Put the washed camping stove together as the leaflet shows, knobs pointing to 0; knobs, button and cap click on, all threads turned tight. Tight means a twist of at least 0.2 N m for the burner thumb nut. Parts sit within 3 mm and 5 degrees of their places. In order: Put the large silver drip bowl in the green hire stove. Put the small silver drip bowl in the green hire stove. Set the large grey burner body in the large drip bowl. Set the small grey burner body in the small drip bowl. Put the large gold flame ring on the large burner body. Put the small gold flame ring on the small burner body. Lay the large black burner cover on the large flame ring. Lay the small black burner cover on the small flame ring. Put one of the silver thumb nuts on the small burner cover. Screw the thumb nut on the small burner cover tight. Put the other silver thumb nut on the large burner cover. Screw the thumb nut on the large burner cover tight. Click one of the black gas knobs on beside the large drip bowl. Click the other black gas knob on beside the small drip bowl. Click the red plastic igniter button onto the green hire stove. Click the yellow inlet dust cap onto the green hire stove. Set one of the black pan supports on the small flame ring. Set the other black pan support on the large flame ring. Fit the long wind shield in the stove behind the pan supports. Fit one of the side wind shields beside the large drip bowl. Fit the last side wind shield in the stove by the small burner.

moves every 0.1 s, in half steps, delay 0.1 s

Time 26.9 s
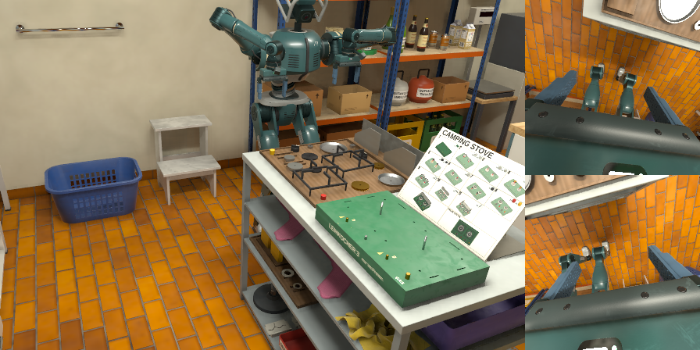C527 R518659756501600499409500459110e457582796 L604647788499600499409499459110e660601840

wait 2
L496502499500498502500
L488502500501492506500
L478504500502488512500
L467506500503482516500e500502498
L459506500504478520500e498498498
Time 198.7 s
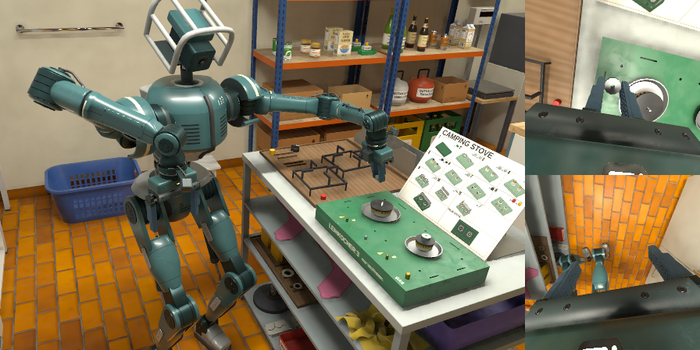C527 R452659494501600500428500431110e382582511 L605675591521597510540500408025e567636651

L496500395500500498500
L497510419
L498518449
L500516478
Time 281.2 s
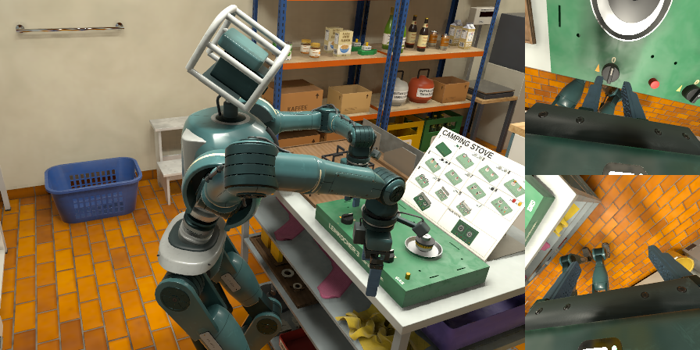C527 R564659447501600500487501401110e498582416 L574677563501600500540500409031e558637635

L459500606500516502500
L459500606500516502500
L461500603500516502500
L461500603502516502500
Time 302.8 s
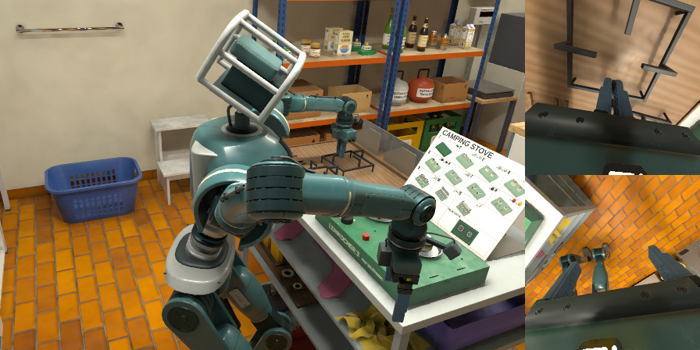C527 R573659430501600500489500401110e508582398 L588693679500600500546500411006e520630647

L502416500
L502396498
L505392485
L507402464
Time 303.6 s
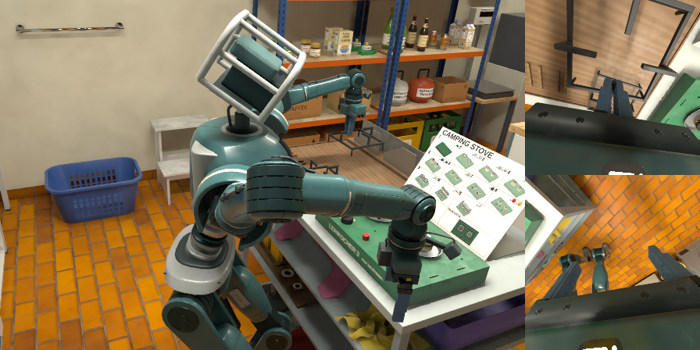C527 R573659430501600500488500401110e508582398 L591664661500600501546501411006e519628648

L518500384498502498500
L520500384
L521500386
L519500386500502500500
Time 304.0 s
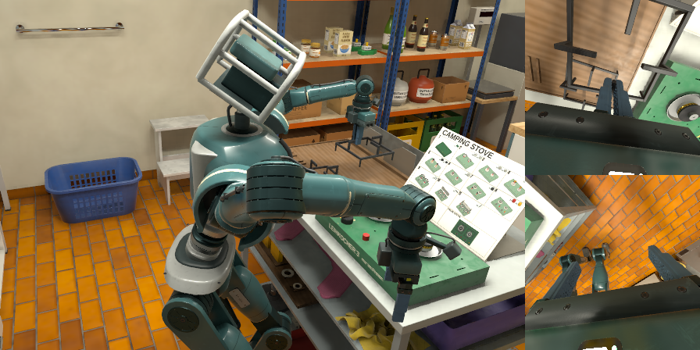C527 R573659430501600500488500401110e508582398 L595664638500600500546500411006e523629647

L519500386
L519498386e550506484
L519498386498502498500e551504482
L519498388
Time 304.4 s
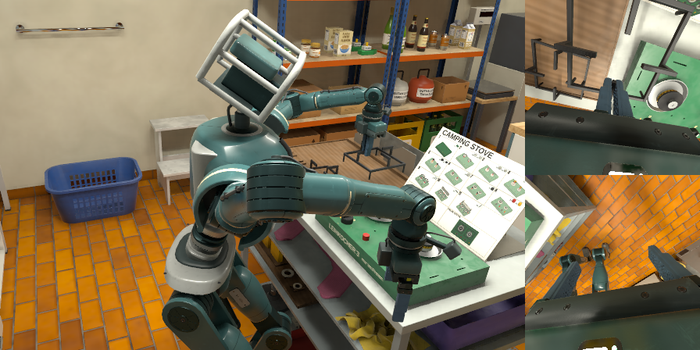C527 R573659430501600500489500401110e508582398 L599664614500600500545500410006e533630643

L519498388500502500500
L519498388500502500500
L519498386
L517498389500502498500e568498452
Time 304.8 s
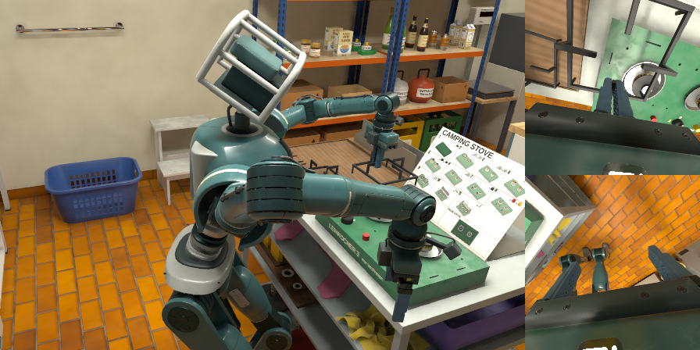C527 R573659430501600500488500401110e507582398 L603664591499600500544500410006e547633635

L517498389e564484451
L519498388498502500500e563472447
L519498388498502500500e563480437
L520496390500502498500e562488431
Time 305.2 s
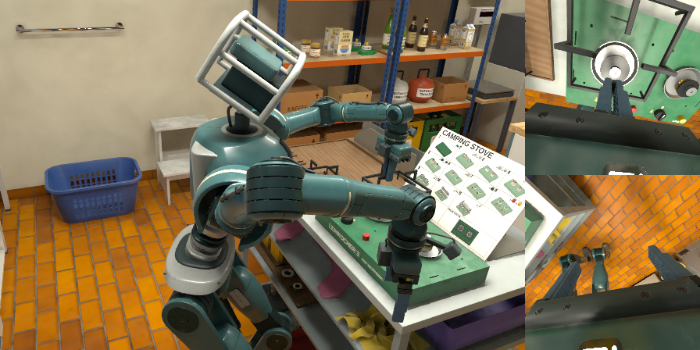C527 R573659430501600500488500401110e507583398 L606664567499600500543500410006e561629624

Re500498498 L517496389e557484426
L519498388500502498500e552478423
Re500500500 L519498388e549480415
L519498388e544488410
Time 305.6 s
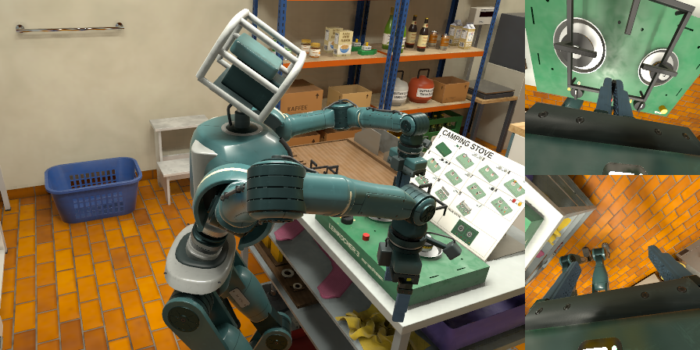C527 R573659430501600500488500401110e508582398 L610664544499600500542500409006e572625607

L519500388500502500500e540494401
L518500393e532492402
L513528418500502498500e519508431
L508554447e510526459
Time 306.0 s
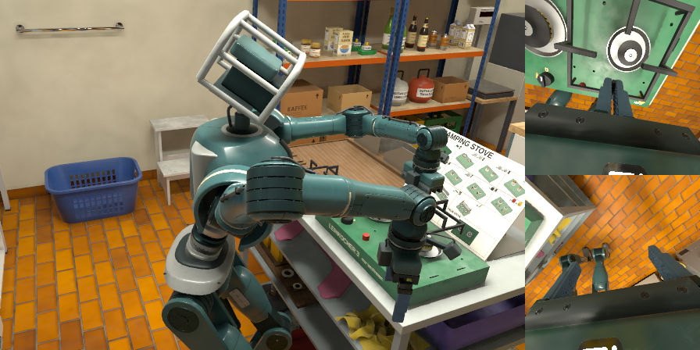C527 R573659430501600500489501401110e508582398 L614666522499600500541501409006e579625588

L506564477e503528485
L501552494
L500526502
L498508502
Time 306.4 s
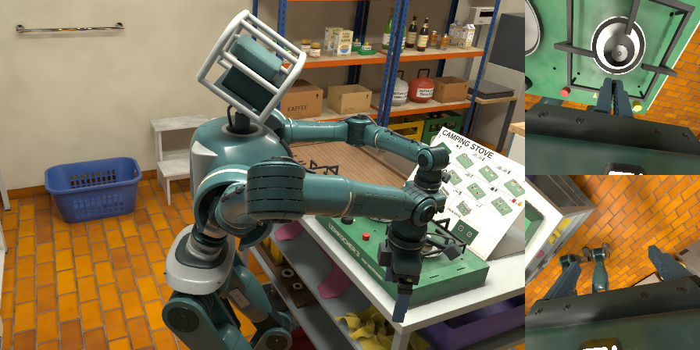C527 R573659430501600500489500401110e508582398 L614677519499600500541500409006e580630586

hold
L500498500
hold
L502502500
L502506500
L502510500502500498500
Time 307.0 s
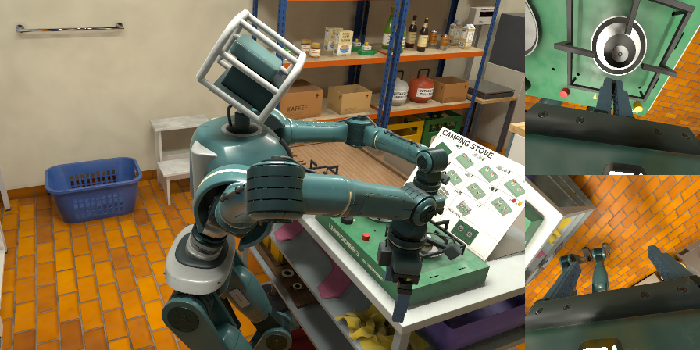C527 R573659430501600500488500401110e508582398 L614677519499600500541500409006e580631586

L502510498
hold
hold
L500502500
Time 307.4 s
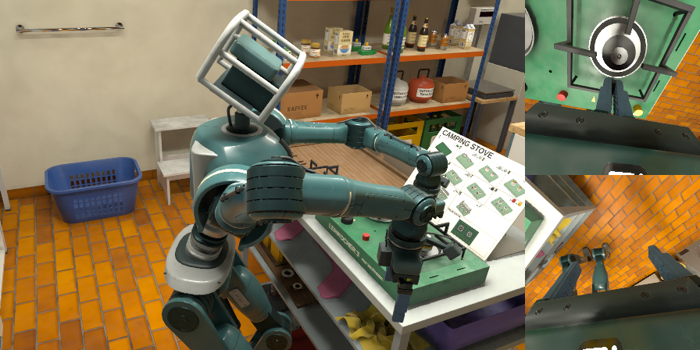C527 R573659430501600500488500401110e508582398 L615679519500600500541500409006e580631585

L500508500
L500512500
L500512500
L500514500
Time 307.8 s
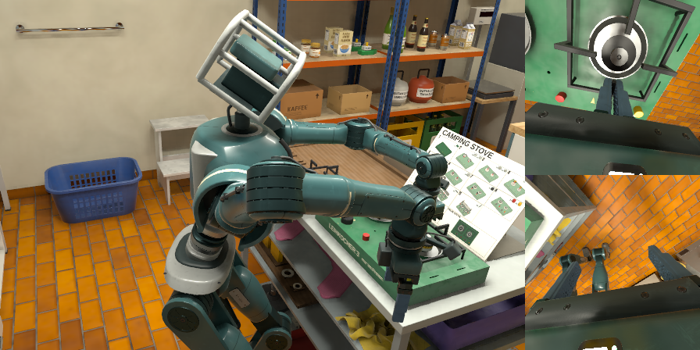C527 R573659430501600500488500401110e508582398 L615681519500600500540500408006e579633585

L500512500
L500506500
hold
hold
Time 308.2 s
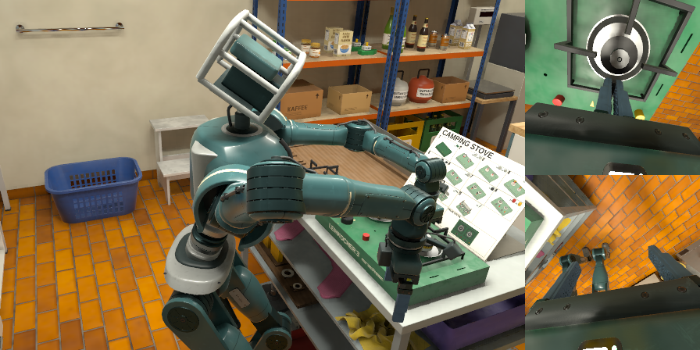C527 R573659430501600500488500401110e508582398 L615684519500600500540500409006e579634585

L500500500500502500516
hold
L498500500500500500500
hold
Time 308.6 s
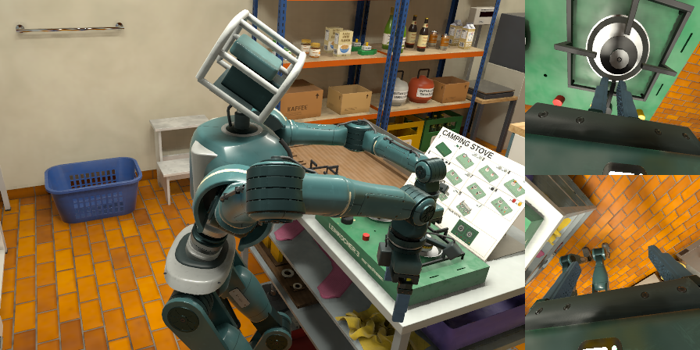C527 R573659430501600500488500401110e508582398 L615684519500600500540500408022e579634585

L500498500
L500476502
L497454507
L478454535500498500500
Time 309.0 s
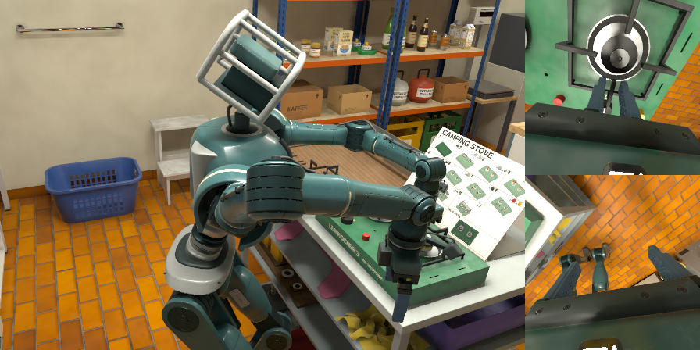C527 R573659430501600500488500401110e508582398 L614680519500600500540500408022e579632586

L460468565500496500500
L445482586500496500500
L441492593500494500500e462494599
L437498596500494502500
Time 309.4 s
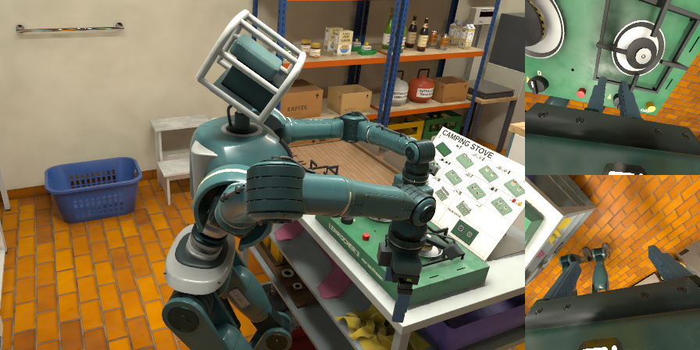C527 R573659430501600500489501401110e508582398 L606674533501600500542500409022e574630604

L437498598500494502500
L437498598500496502500
L437498596500496502500
L437498596500494502500
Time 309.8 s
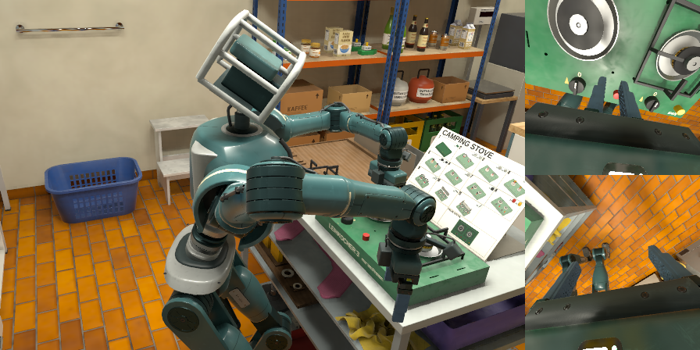C527 R573659430501600500489501401110e507582398 L593674553501600500546499411022e561630623

L437498598500494502500
L437496598500494502500
L439496595
L440498591502496502500
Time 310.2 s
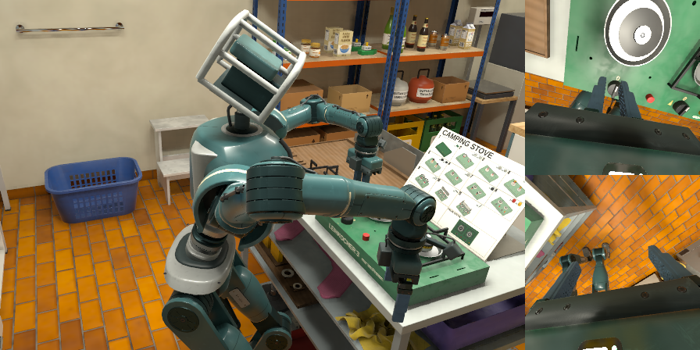C527 R573659430501600500488501401110e507582398 L581673573501600499549499413022e541630640

L445498584502496502500
L458498565500496502500
L470498546
L485500525500498500500
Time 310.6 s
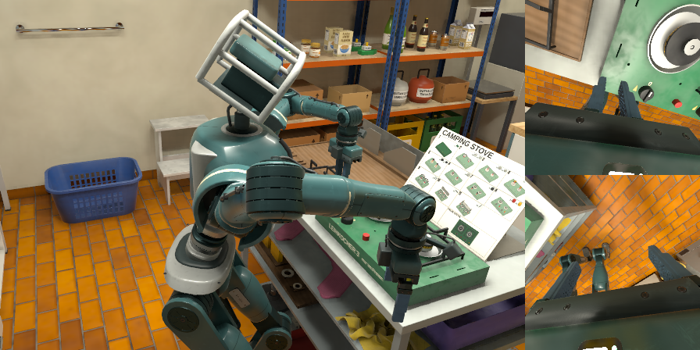C527 R573659430501600500488501401110e507582398 L571673589500600500552500414022e522628647

hold
hold
L500500500
hold
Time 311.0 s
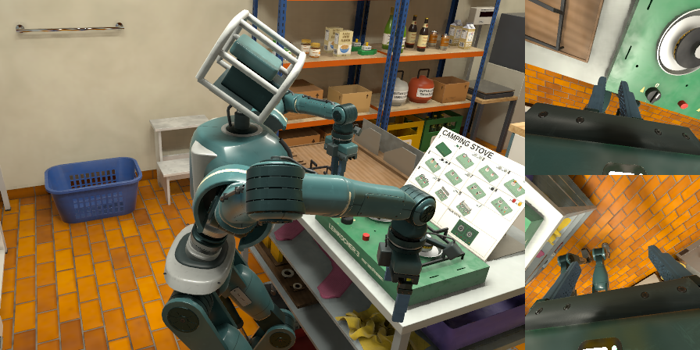C527 R573659430501600500488501401110e507582398 L569673591500600500552500415022e520628647

B498503499
B495507497
B492512495
B489517493
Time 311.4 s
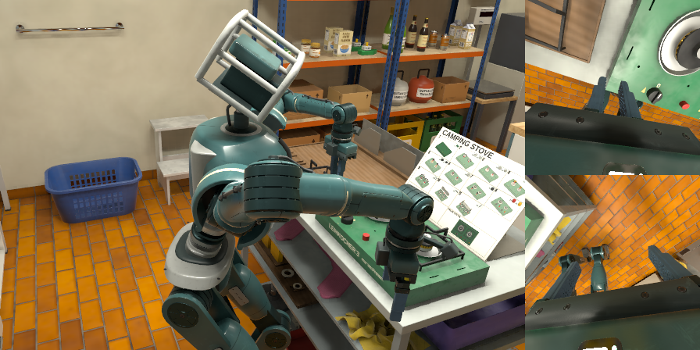C527 R571659432501600500488501401110e505582400 L568672593500600500552500414022e520628650

B486522491
B483527489
B481530487
B479533486
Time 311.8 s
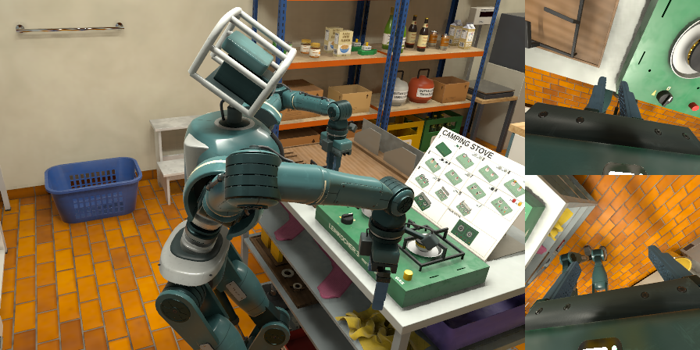C527 R563659441501600500485501401110e496582411 L565672601500600500549500413022e519628660

B477535485
B476537484
B476539484
B476539484
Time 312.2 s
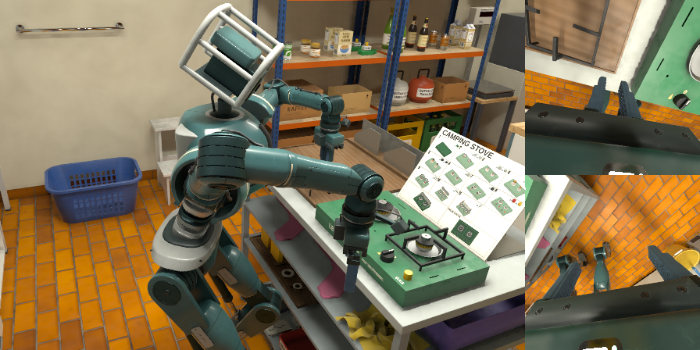C527 R551659454501600500480501402110e484582427 L561672614500600500545500411022e517628675

B475539484
B476538484
B477536485
B478534486
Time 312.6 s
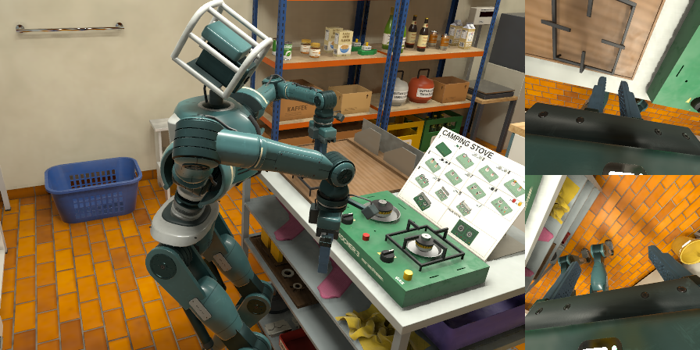C527 R540659468501600500476500403110e472582444 L558672628500600500541500409022e517628690

B480531487
B482527488
B485523490
B488519492
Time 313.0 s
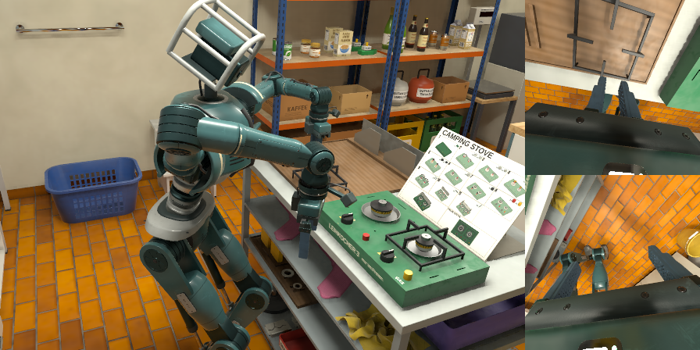C527 R532659478501600500472500404110e463582457 L555672638500600500538500407022e516628701

B491514494
B494509496
hold
hold
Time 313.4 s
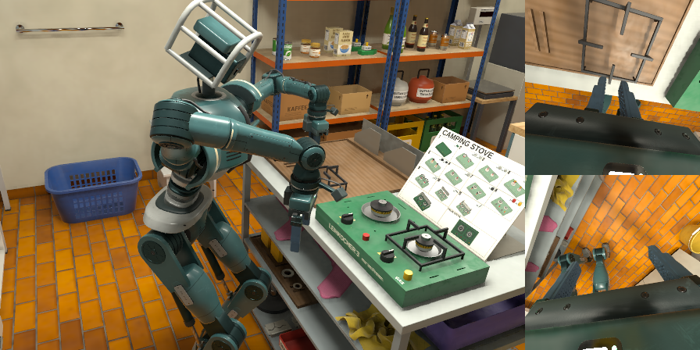C527 R529659482501600500471500404110e460582462 L554672641500600500536500407022e516628706

hold
L500516498
L498534498
L495550497
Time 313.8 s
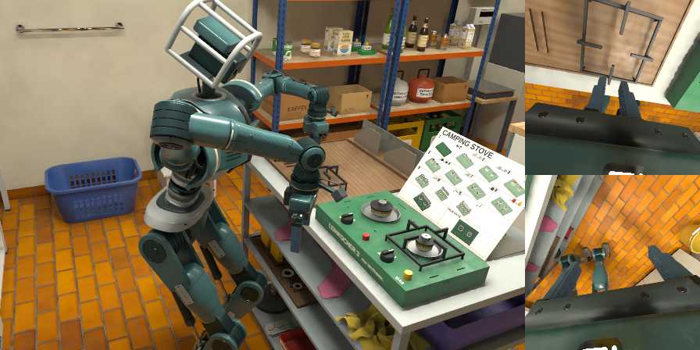C527 R530659482501600500471500404110e460582462 L554676641500600500536500407022e516628705

L497552496
L498546498
L500534500
L500520500
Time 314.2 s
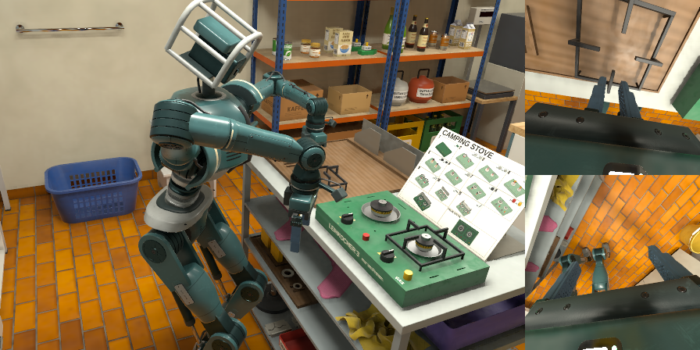C527 R530659482501600500471500404110e460582462 L554685640500600500536500407022e516629705

hold
hold
hold
L500516500
L500532500
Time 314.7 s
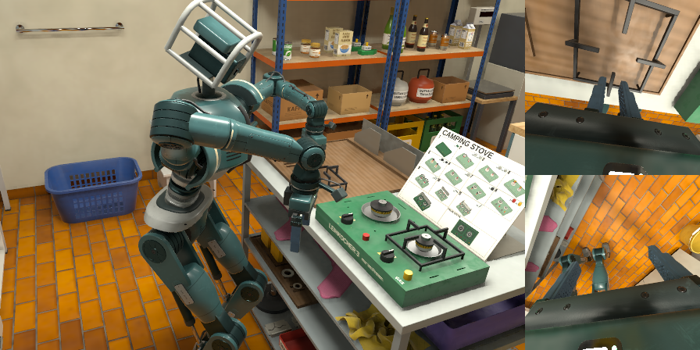C527 R530659482501600500471500404110e460582462 L554686640500600500536500407022e516629706

L500538500502500500500
L500532500
L500520500
hold
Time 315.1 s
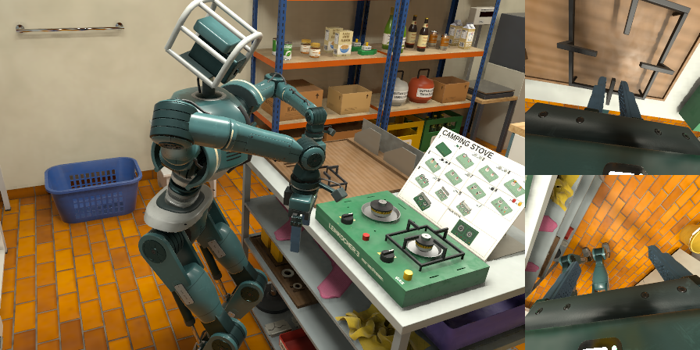C527 R530659482501600500471500404110e460582462 L554694640501600501536501407022e517630705

hold
hold
L500498500500500500478
hold
L500500500
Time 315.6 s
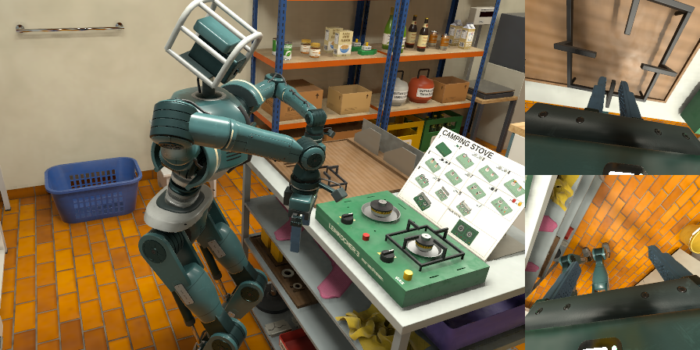C527 R530659482501600500471500404110e460582462 L554694640501600501536500407015e517630705

hold
hold
hold
L500488500
L500464500
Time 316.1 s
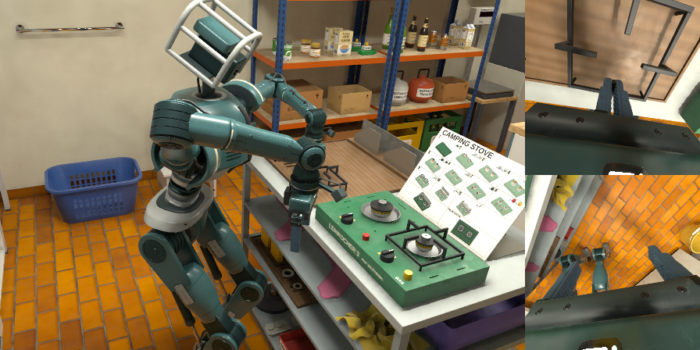C527 R530659482501600500471500404110e460582462 L554694640501600501536500407006e517630705

L502434500
L502408500500500498500
L504394497
L508390488
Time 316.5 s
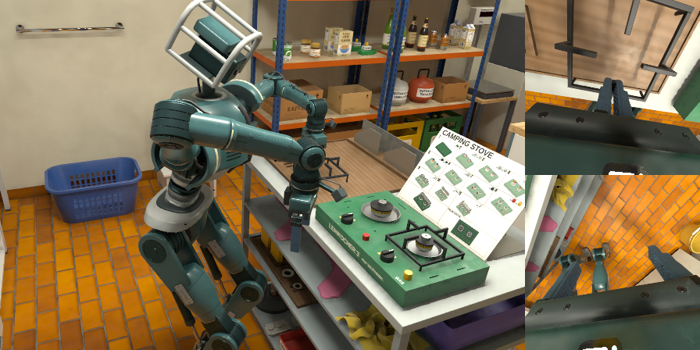C527 R530659482501600500471500404110e460582462 L554679640500600500537500407006e517628705

L518406468
Re500500500 L535432438502498500500e588492450
L547460416
L553482404
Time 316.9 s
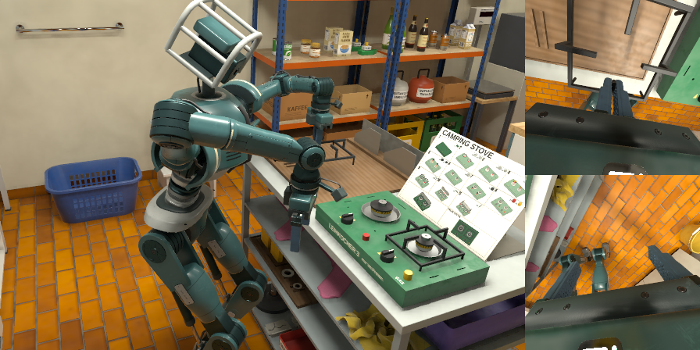C527 R530659482501600500471500404110e460582462 L559662631500600501537501407006e533627696

L552496402
L554498402498498498500
L554498402
L554500400500498498500e558476411
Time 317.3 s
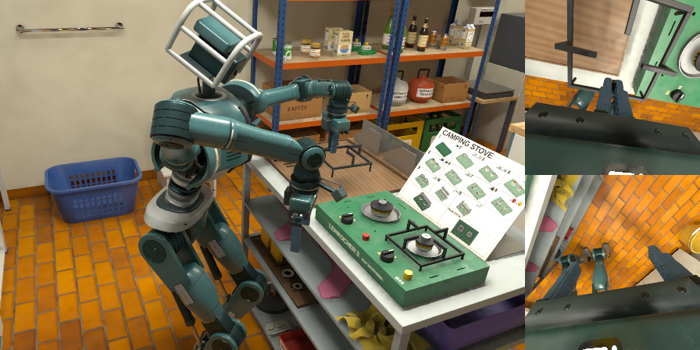C527 R530659482501600500471500404110e460582462 L570661611499600500538501408006e550627677

L554500400e550474411
L556498402e543478406
L554498402500498498500
L556498402
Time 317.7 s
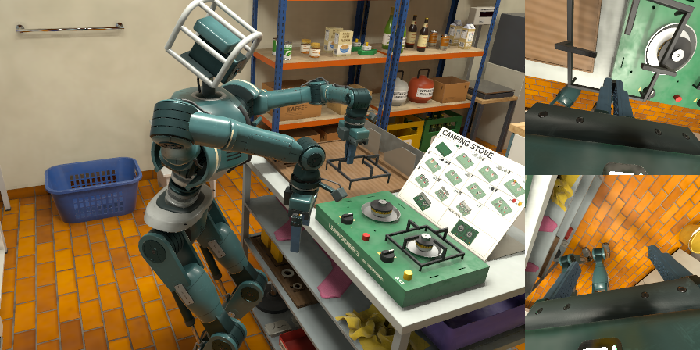C527 R530659482501600500471500404110e460583462 L581661590499600501539501408006e560623657

L556500402
L557502403499498496500
L546522420
L527558452
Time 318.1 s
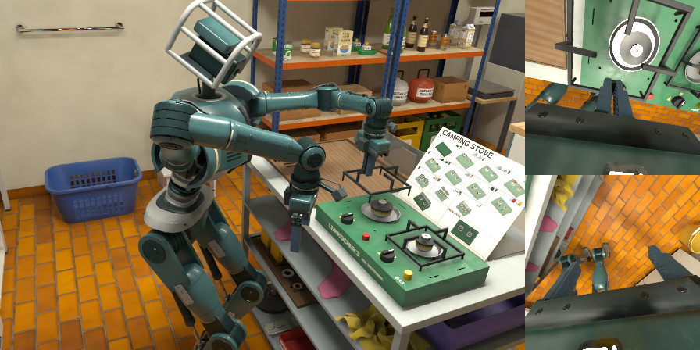C527 R530659482501600500471500404110e460583462 L592661570499600501540501408006e564622636

L513576483
L506568499
L502542500
L498518500
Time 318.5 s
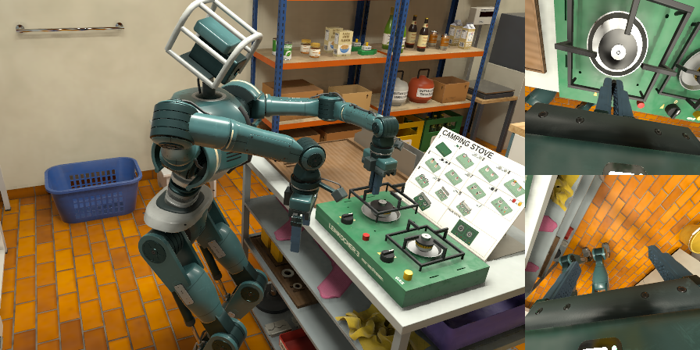C527 R530659482501600500471500404110e460583462 L594675566500600501540501408006e564629634

hold
L500498502
hold
L500500500
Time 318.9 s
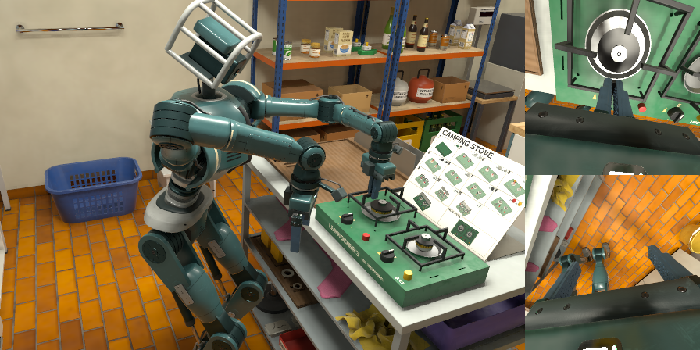C527 R530659482501600500471500404110e460583462 L594676566500600501540501409006e564629634

L500504500
L502508500
L502510500e500498500
L500510500500500498500e500498502
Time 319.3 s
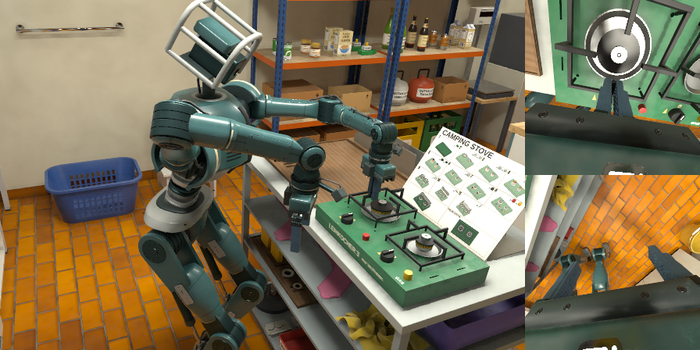C527 R530659482501600500471500404110e460583462 L595678566500600501540501408006e564630634

L500508500e500500502
L500512502
L500512502
L500514500
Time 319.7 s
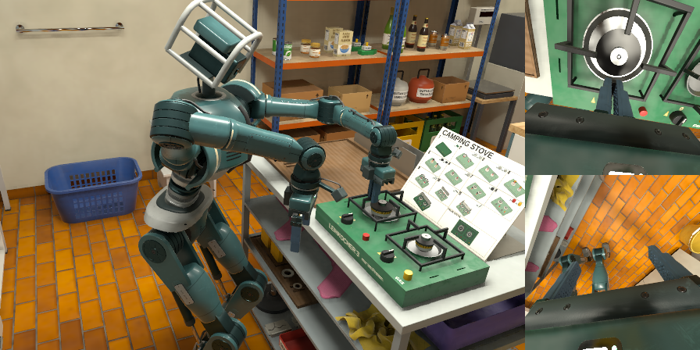C527 R530659482501600500471500404110e460582462 L595681566501600500540500408006e564631635

L500514500
L500510500
hold
hold
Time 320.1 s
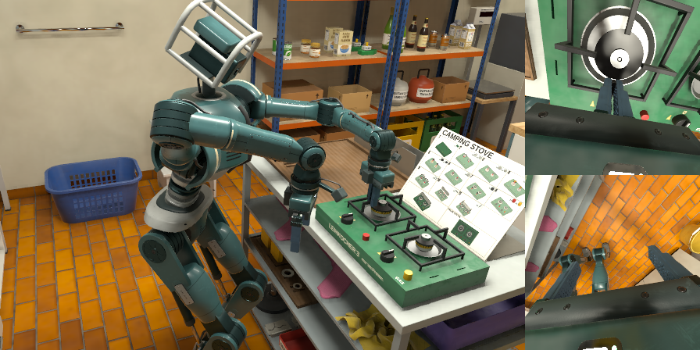C527 R530659482501600500471500404110e460582462 L595683566501600500540500408006e564632635

hold
L500500500500500500516
hold
hold
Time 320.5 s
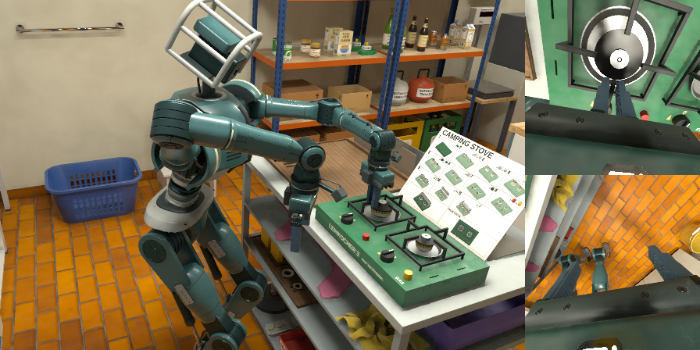C527 R530659482501600500471500404110e460582462 L595683566501600500540500408021e564632635

hold
L500488502
L500462502
L501450524500502500500
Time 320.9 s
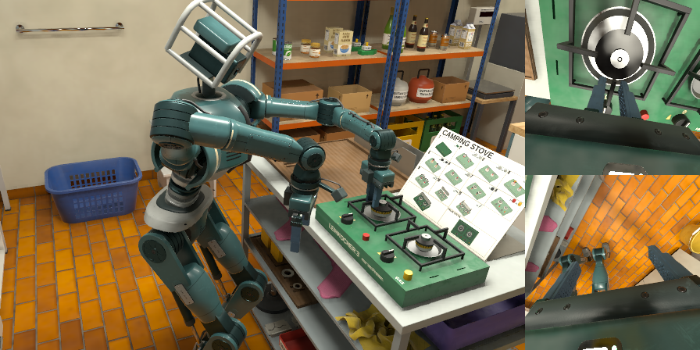C527 R530659482501600500471500404110e460582462 L595680566501600500540500408022e564631635

L498462564500504500500
L498478596500506500500
L497490611500508502500e485494601
L496494615500508502500e475494603
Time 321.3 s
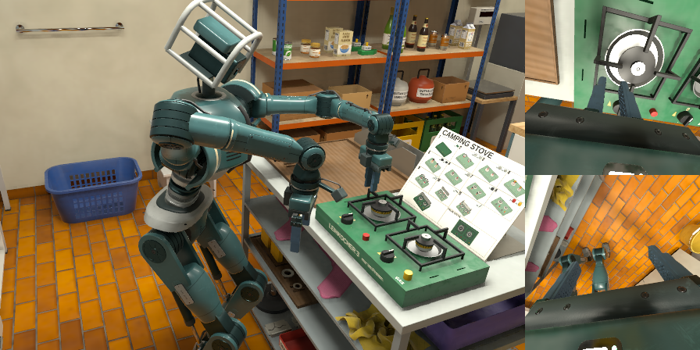C527 R530659482501600500471501404110e460582462 L594674583501600500536500407022e562629651

L496496615500506502500e468498600
L498496615500506500500e463500595
L498496615500508500500
L498494615500508502500
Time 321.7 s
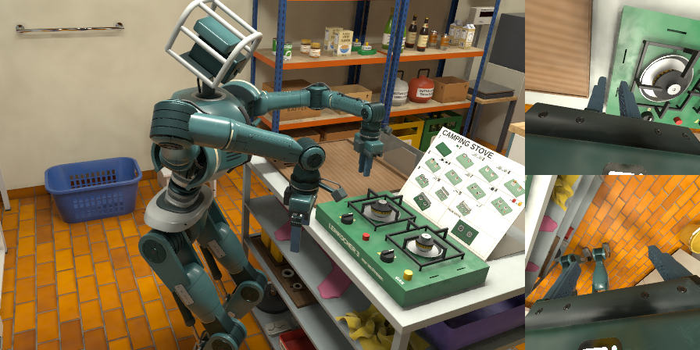C527 R530659482501600500471501404110e460582462 L594673607501600500532499405022e554628671

L498496615500508502500
L498496615502508500500
L496496615502506500500
L496496615500506502500
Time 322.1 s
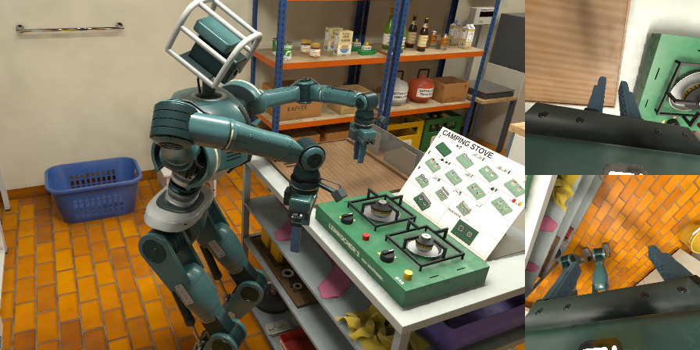C527 R530659482501600500471501404110e460582462 L593672631501600500526500404022e543629687

L498496615500508502500
L498496615500508500500
L498494615502508500500
L498494615502506500500
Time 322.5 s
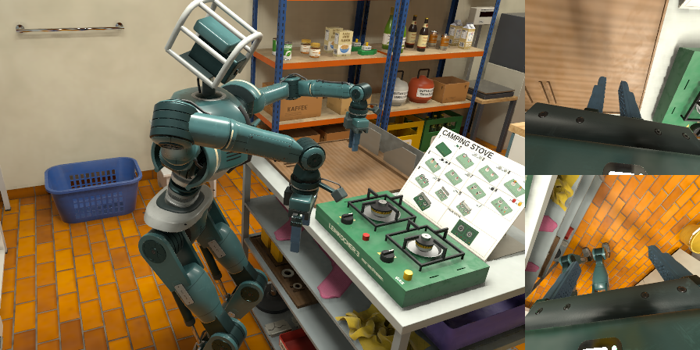C527 R530659482501600500471501404110e460582462 L593671655500600500521500402022e531629697

L498496615500506500500
L498496615500508500500
L498496615500508500500
L498496615502508500500
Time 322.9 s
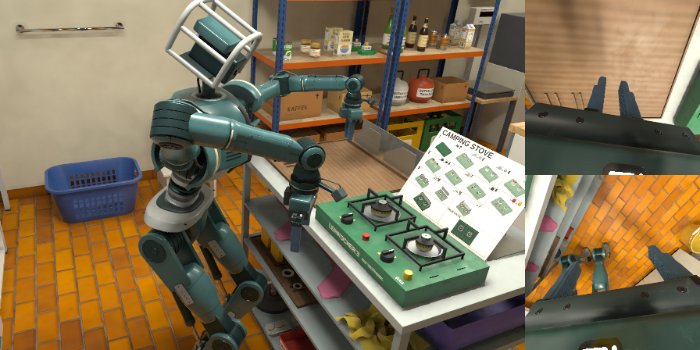C527 R530659482501600500471501404110e460582462 L592671679500600499516499401022e521628703

L498496615502506500500
L498494615502506500500
L498494615500508500500
L497496613500508502500
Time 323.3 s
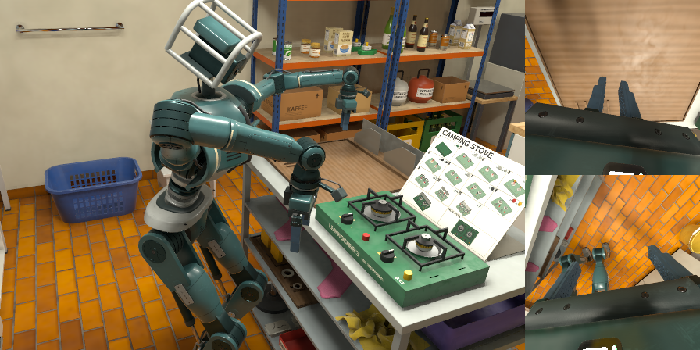C527 R530659482501600500471501404110e460582462 L592670703500600499511499401022e517628705

L499496608502508502500
L499496590502506500500
L499496569502504500500
L500498543502502500500
